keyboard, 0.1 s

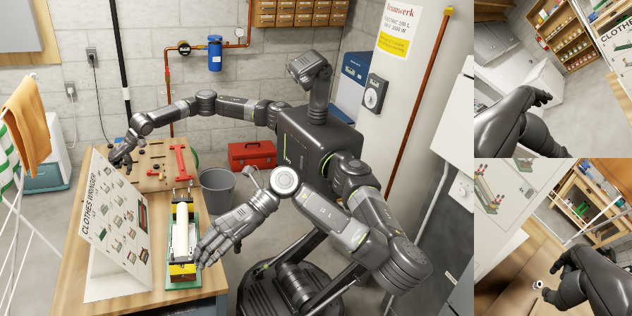R -436 802 1122, 0 100 0, -92 0 -38, 15, tips 15 26 124, 15 68 126, 6 43 74, -10 40 66, -21 39 59. L -25 609 547, -29 94 -19, 78 34 52, 96, tips 15 12 123, 21 -106 124, 4 -106 125, -13 -107 122, -28 -104 102. Base. Camera 881, 2 54 84, 100 -3 0

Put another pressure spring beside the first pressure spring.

R> f4 x1
